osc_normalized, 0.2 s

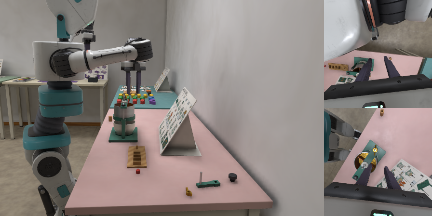R 416 -24 245, 0 1 -100, 99 13 0, 47. L 207 160 387, 0 0 -100, 10 99 0, 46. Base. Camera -62 -1310 474, 45 87 -23, 89 -45 4

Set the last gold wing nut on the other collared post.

[0.020, -0.339, -0.049, -0.009, -0.004, -0.036, 0.26, 0.000, 0.000, 0.000, 0.000, 0.000, 0.000, 0.28, 0.000, 0.000, 0.000]
